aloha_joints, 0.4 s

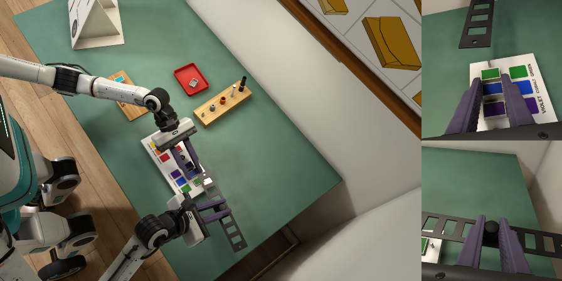R joints 20 55 -11 113 41 -61 -155, 598 -365 108, 82 6 -57, 7 -100 0, 21. L joints 54 -10 -44 57 -120 62 -41, 572 -213 36, 17 -75 -64, -98 -19 -4, 31. Torso joints 288. Camera 381 -543 1080, 25 36 -90, 91 -40 9
[0.947, -0.169, -0.761, 0.996, -2.101, 1.082, -0.712, 0.24, 0.348, 0.967, -0.198, 1.979, 0.718, -1.070, -2.707, 0.16, 0.288]

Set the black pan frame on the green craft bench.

[0.916, -0.156, -0.720, 0.980, -2.032, 1.055, -0.779, 0.20, 0.348, 0.967, -0.198, 1.980, 0.718, -1.070, -2.707, 0.09, 0.288]
